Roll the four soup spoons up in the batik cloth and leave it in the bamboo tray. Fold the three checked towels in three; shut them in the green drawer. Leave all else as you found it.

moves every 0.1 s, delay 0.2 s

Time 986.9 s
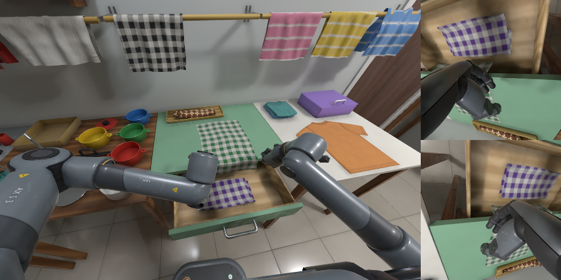C545 R569618351520542588449581473033t517522624i526571624m506572624r487540567e613598243 L486617337453538580442418505034t517478624i526428624m506428624r487460567e409569293 E494545

R499495503497514510500 L501495504502486489500
R499496503497515510500 L501496504501487490500
R499497503498515509500e488511509 L500496504501487490500
R499497503498514509500 L500497504501486489500
R498497503498514509500 L501497504501487489500
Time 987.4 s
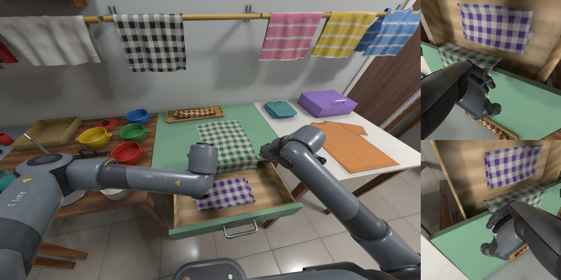C545 R569616352535551578429569487033t517522624i526571624m506572624r487540567e609603248 L485615339442547567429431487034t517478624i526428624m506428624r487460567e410573293 E494545

R497497503497515510500 L502497504501487490500
R497498503497515510500 L502498503501486490500
R498499503498514509500 L502499504502486489500
R497499503498514509500 L502499504502487489500
R496499503498514510500 L503499503501487490500
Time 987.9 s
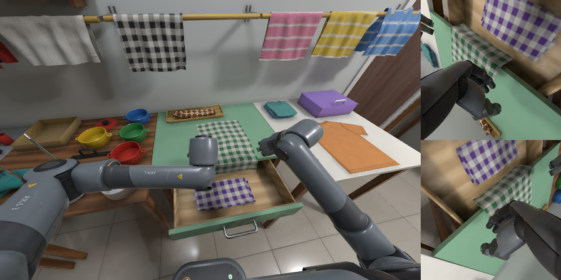C545 R568615354545561565417555505033t517522624i526571624m506572624r487540567e602608253 L486614340437558552423447466034t517478624i526428624m506428624r487460567e411577292 E494545

R496499503498514509500e485509507 L503499504501486490500
R497500503498514509500 L503501505501486489500
R496501503497514509500 L502501504501486489500
R495501503497514510500 L502501504501486490500e503506499
R495501503498514510500 L503501504501487490500
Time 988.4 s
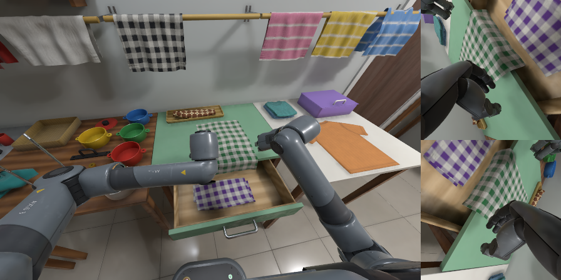C545 R567615355549572549413541527033t517522624i526571624m506572624r487540567e595612257 L487614342439570536425463445034t517478624i526428624m506428624r487460567e414582290 E494545

R496501504498514509500 L504501505501487490500
R495502504498514509500 L503502505501486490500
R495502504498514509500 L503502505501486489500
R495502504498514509500 L503503504501486489500
R495502504498514509500 L503503505501486490500
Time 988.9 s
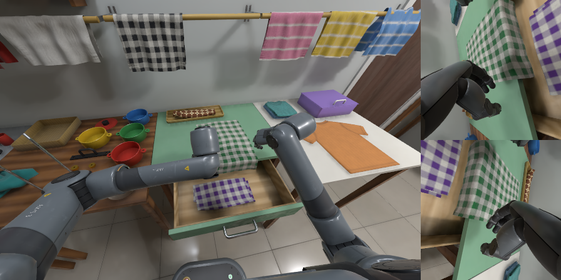C545 R564616356546582533417527548033t517522624i526571624m506572624r487540567e588615260 L489615344445581522437478426034t517478624i526428624m506428624r487460567e416586289 E494545

R494503504498514509500 L504503505500487490500
R495503505498514509500 L504503505501487490500
R494502506498514510500 L503504505501486490500
R494503505498514510500 L503504506501486490500
R494503505499514509500 L504503506501486490500
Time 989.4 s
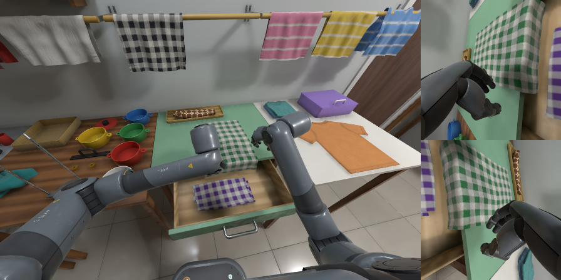C545 R560618358538591518429516569033t517522624i526571624m506572624r487540567e581618263 L491618346458590510455489411034t517478624i526428624m506428624r487460567e420592287 E494545

R494503506499514509500 L504504505501486490500
R494503506498513509500 L503504506501486490500
R494504506498513509500 L503505506501486490500
R495504506498514509500 L503504506501486490500
R495503507499514509500 L503504506501486491500e507505497
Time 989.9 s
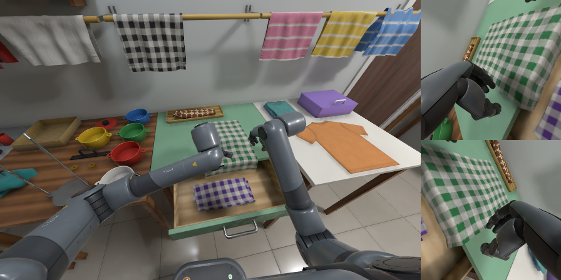C545 R556620361525597507447507585033t517522624i526571624m506572624r487540567e574619265 L494620350474597502480496402034t517478624i526428624m506428624r487460567e424597285 E494545

R494503507499514509500e491500502 L503504506500485491500e507505498
R493503507498513509500e498500502 L503504507501486490500
R495503507498512509500e497500503 L502504506501487491500
R496503506499511508500e494501501 L502504505500488492500
R496502504499509506500e496500500 L501503504500491494500
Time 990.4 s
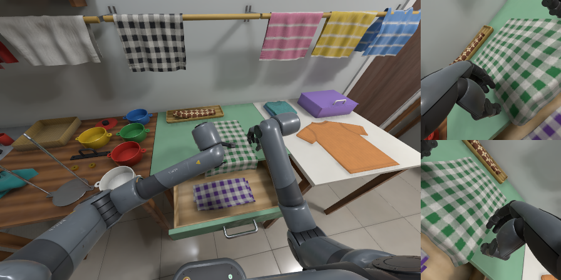C545 R553622365508600500470503595033t517522624i526571624m506572624r487540567e569620267 L496623353492600498506499400034t517478624i526428624m506428624r487460567e428601283 E494545

R497501503500506504500e501499501 L501502503501494496500
hold
hold
R500500500500500500500
hold
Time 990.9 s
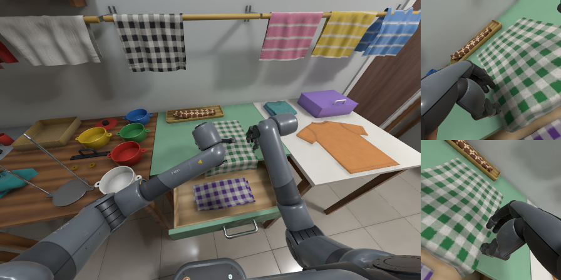C545 R551623366500600498481502598033t517522624i526571624m506572624r487540567e568620267 L497624354501600498519498402034t517478624i526428624m506428624r487460567e430603282 E494545

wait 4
Re501496498 Le500497499
Re501494496 Le500494498
Re500493495 Le499493498
Re500493495 Le499493497
Re500492495 Le500492497
Re500490494 L500501500e500491497
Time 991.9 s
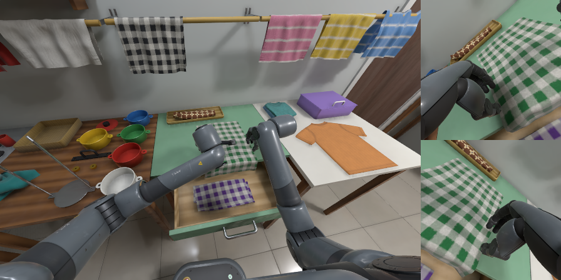C545 R551625366500600498481502598033t517522624i526571624m506572624r487540567e568620266 L497626354500600498518498402034t517478624i526428624m506428624r487460567e430604281 E494545

Re499489494 L500501500e499490496
Re499488493 Le499489496
Re500487493 Le499488496
Re500485493 Le500486496
Re499484493 Le500485495
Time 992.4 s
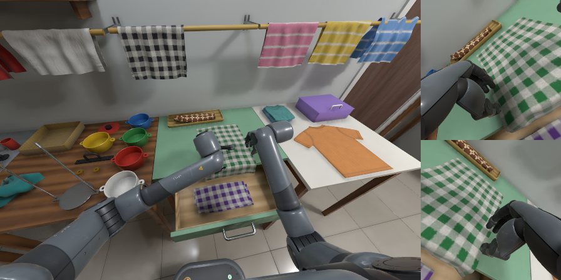C545 R551632366500600498481502598033t517522624i526571624m506572624r487540567e568621263 L497633354500600498518498402034t517478624i526428624m506428624r487460567e430605279 E494545

Re499483493 Le500485495
Re499482493 Le500484495
Re499481493 Le501483496
R500501500e499481494 Le501483496
Re499481494 Le501483496
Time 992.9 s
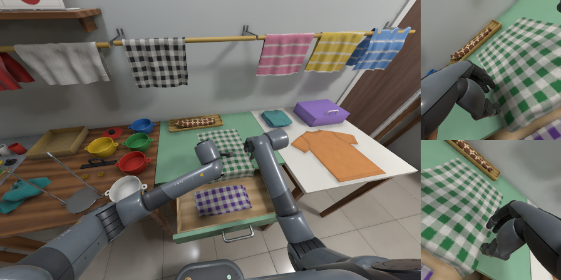C545 R551642366500600498481502598033t517522624i526571624m506572624r487540567e567623260 L497643354500600498519498402034t517478624i526428624m506428624r487460567e430607277 E494545

Re499481495 Le501483496
Re499481495 Le502483496
Re499481496 L500500501e502483497
R499500500e499481496 L500500501e503483497
Re499481497 Le503483497
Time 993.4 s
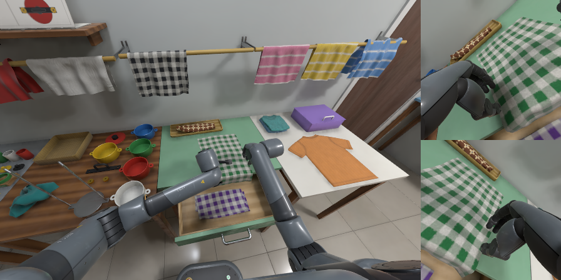C545 R551654366500600498481502598033t517522624i526571624m506572624r487540567e567624257 L497655354500600498519498402034t517478624i526428624m506428624r487460567e430609275 E494545

Re498481497 Le503483497
Re498481498 Le503483497
Re499481498 Le504483497
Re499480498 Le504482498
R500500500e498480499 Le504481498
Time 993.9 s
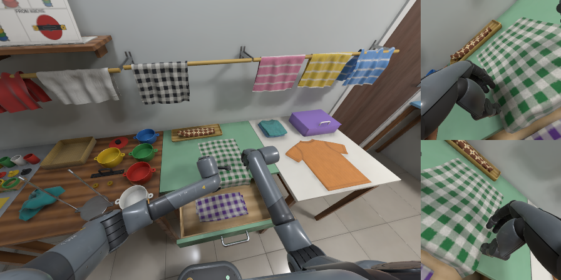C545 R551665366500600498481502598033t517522624i526571624m506572624r487540567e566624255 L497666355500600498519498402034t517478624i526428624m506428624r487460567e432611273 E494545

Re498480500 Le505481498
Re498480500 L500499500e506482498
Re498480500 Le506482498
Re498480501 Le506482499
R499499500e498480502 Le507481499
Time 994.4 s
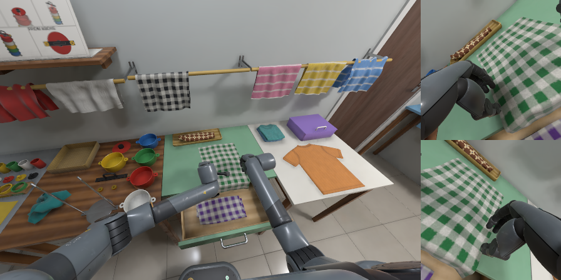C545 R551676366500600498481502598033t517522624i526571624m506572624r487540567e565624255 L497677354500600498519498402034t517478624i526428624m506428624r487460567e435612272 E494545

Re498479502 Le507481499
Re498482502 Le507484499
Re498486502 Le506487500
Re498489502 L500499500e505489500
Re499490502 Le504490500
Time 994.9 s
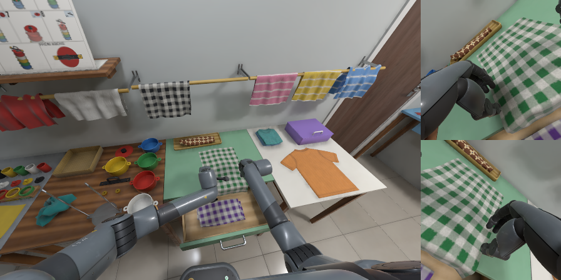C545 R551687366500600498481502598033t517522624i526571624m506572624r487540567e564624256 L497688354500600498519498402034t517478624i526428624m506428624r487460567e438613272 E494545

Re499491502 Le504492500
hold
Re499494501 L500499500e503495500
R500499500 Le503495500
hold
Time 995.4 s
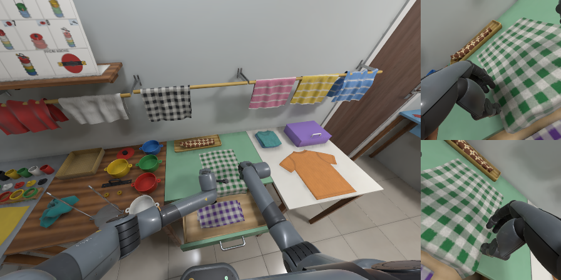C545 R551692366500600498481502598033t517522624i526571624m506572624r487540567e563624257 L497693354500600498519498402034t517478624i526428624m506428624r487460567e440613272 E494545

hold
hold
hold
R500502499 L500502500
R500505499e506499501 L500505500
R500508498e508498501 L500508500
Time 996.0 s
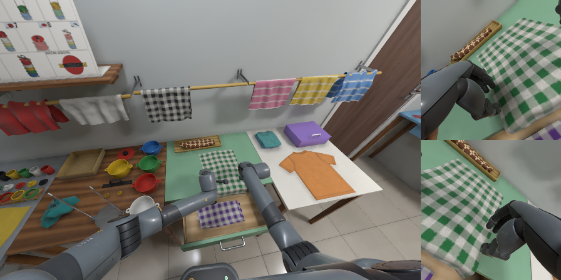C545 R551693366500600498481502598033t517522624i526571624m506572624r487540567e563624257 L497694354500600498519498402034t517478624i526428624m506428624r487460567e441613271 E494545

R501510498e507498502 L500510501
R501511498e506499502 L500510501
R500511498e506499502 L500510501
R500508499e505499502 L500508501
R500505499e505499502 L500505500
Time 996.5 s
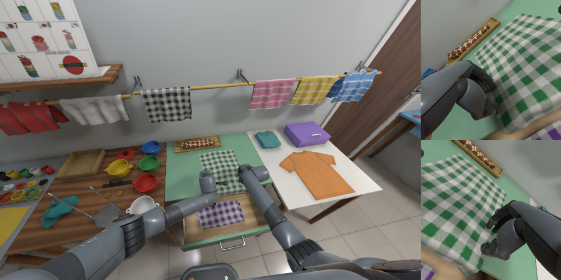C545 R552698365501600498481502598033t517522624i526571624m506572624r487540567e566623258 L497699355500600498519498402034t517478624i526428624m506428624r487460567e444613272 E494545

hold
R500500500
hold
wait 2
L500500500
R500501500 L500502500
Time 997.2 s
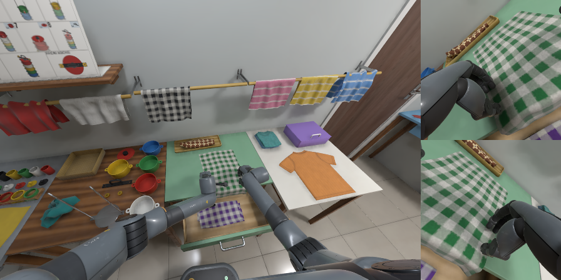C545 R552700365500600498481502598033t517522624i526571624m506572624r487540567e568623258 L497701355500600498519498402034t517478624i526428624m506428624r487460567e446613272 E494545

R500503500 L500504500
R499505500 L500504500
R499505500 L500504500
R500504500 L500505500
R500505499 Li500499501
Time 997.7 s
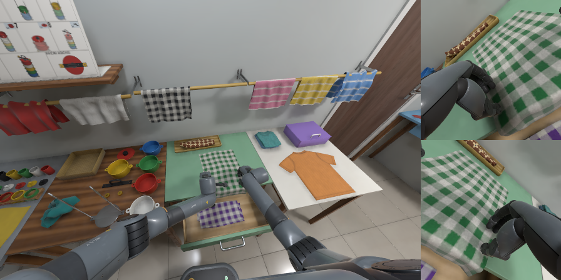C545 R552702365500600499481502598033t517522624i526571624m506571624r487540567e568623259 L497702355500600498519498402034t517479624i526429624m506428624r487460567e447613272 E494545

R500506499
Lm500499501
Rm500501501
hold
Ri500501500m500502501 Lt501499500
hold
Li500498500
Rm500501501 Lt501499500i500499500m500500501
Rt501503500i500499500m500499500 L500505499t500497500i500501500m500501500
R501506498t501509498i500496499m500496499r500500498 L500505498t501492499i500504500m500503500r500500498
R501506497t502518496i499492499m500493498r500500497 L500505498t501485497i499508499m500507498r500500497
